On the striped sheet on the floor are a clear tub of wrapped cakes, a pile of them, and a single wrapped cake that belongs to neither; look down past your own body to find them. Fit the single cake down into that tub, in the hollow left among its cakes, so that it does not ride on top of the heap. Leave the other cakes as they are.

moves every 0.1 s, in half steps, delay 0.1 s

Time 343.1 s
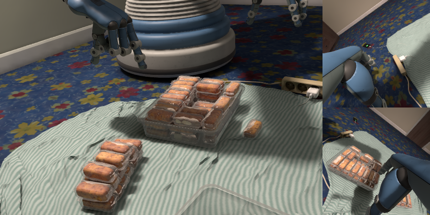C527 R459579492500600500587500451111t526482696i527668697m511570620r481564607e483427482 L604577569500600500413500549154t526517696i537333698m507332700r478331694e625434647

R583514477i500483501
R599516472498502504500t500513500i500490499
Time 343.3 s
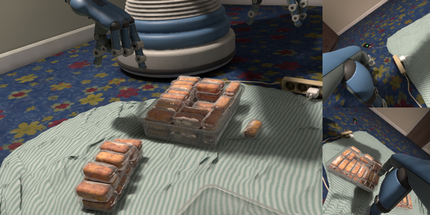C527 R462580491500600500587500451099t527488698i526654700m511570620r481564607e485427482 L604577569500600500413500549154t526517696i537333698m507332700r478331694e625434647

R612518468495502506500t500511500i500490500
R618518466495502506500t500510499i500487500
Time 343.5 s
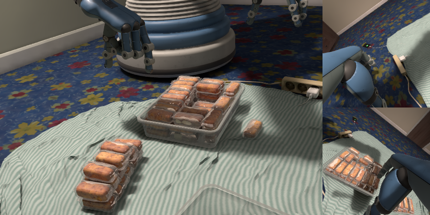C527 R471582488499600500587500451087t527495698i527646700m511570620r481564607e490425482 L604577569500600500413500549154t526517696i537333698m507332700r478331694e625434647

R622520465493502505500t500511500i500487500
R622520465493502505500t500511500i500489500
